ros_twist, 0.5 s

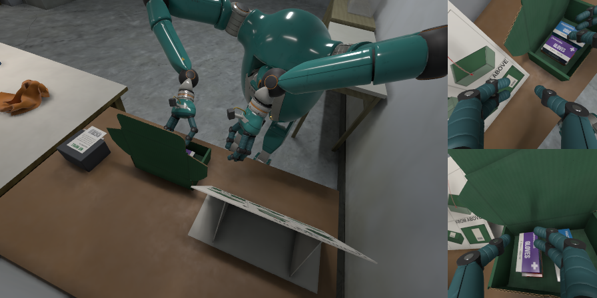R 562 -67 142, 70 49 -52, 40 -87 -29, 37, tips 0 -28 146, 12 27 147, -12 27 147. L 508 116 203, 47 -10 -88, -56 -80 -21, 39, tips 0 29 145, 12 -28 147, -12 -28 147. Base. Camera 851 311 702, -52 -34 -78, -64 76 9

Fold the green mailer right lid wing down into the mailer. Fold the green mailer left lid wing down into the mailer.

right_twist: {linear: {x: 0.074, y: -0.065, z: 0.052}, angular: {x: 0.15, y: -0.44, z: 0.45}}
right_gripper: {position: 0.040}
right_thumb: {thumb_x: 0.000, thumb_y: 0.000, thumb_z: 0.000}
right_index: {index_x: 0.000, index_y: 0.000, index_z: 0.000}
right_middle: {middle_x: 0.000, middle_y: 0.000, middle_z: 0.000}
left_twist: {linear: {x: 0.048, y: -0.017, z: 0.041}, angular: {x: 0.11, y: -0.06, z: -0.17}}
left_gripper: {position: 0.040}
left_thumb: {thumb_x: 0.000, thumb_y: 0.000, thumb_z: 0.000}
left_index: {index_x: 0.000, index_y: 0.000, index_z: 0.000}
left_middle: {middle_x: 0.000, middle_y: 0.000, middle_z: 0.000}
cmd_vel: {linear: {x: 0.000, y: 0.000}, angular: {z: 0.000}}
